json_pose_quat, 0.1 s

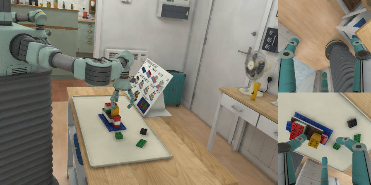R 374 -463 140, 1 0 -100, -45 -90 0, 85, tips 0 -62 146, 39 22 147, -39 22 147. L 416 408 230, 0 0 -100, 71 -71 0, 142, tips 0 82 147, 71 -41 147, -71 -41 147. Base. Camera -472 -1247 648, 73 58 -35, 65 -75 12
{"right": {"position": [0.374, -0.463, 0.140], "rotation": [0.001, -0.974, 0.229, -0.006], "gripper": 0.085, "thumb": [0.000, -0.062, 0.146], "index": [0.039, 0.022, 0.147], "middle": [-0.039, 0.022, 0.147]}, "left": {"position": [0.416, 0.408, 0.230], "rotation": [0.001, 0.924, 0.381, -0.001], "gripper": 0.142, "thumb": [0.000, 0.082, 0.147], "index": [0.071, -0.041, 0.147], "middle": [-0.071, -0.041, 0.147]}, "base": [0.000, 0.000, 0.000]}

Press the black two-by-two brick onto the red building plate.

{"right": {"position": [0.389, -0.506, 0.148], "rotation": [0.001, -0.947, 0.321, -0.005], "thumb": [0.000, -0.056, 0.146], "index": [0.041, 0.023, 0.147], "middle": [-0.041, 0.024, 0.147]}, "left": {"position": [0.416, 0.407, 0.230], "rotation": [0.001, 0.924, 0.381, -0.002]}}
